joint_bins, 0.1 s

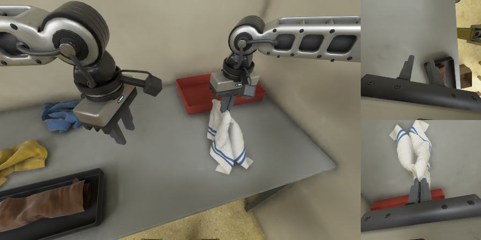R joints 99 35 -102 99 -84 82 -132, 453 -137 156, 0 -1 -100, -25 97 -1, 2. L joints 102 43 -94 127 -81 88 -22, 330 127 202, 1 0 -100, -96 26 -1, 31. Torso joints 416. Base. Head 0 49. Camera 118 0 486, 66 0 -75, 0 -100 0

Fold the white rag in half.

123 121 127 119 125 124 126 0 128 128 128 128 128 128 128 72 128 128 128 128 128 128
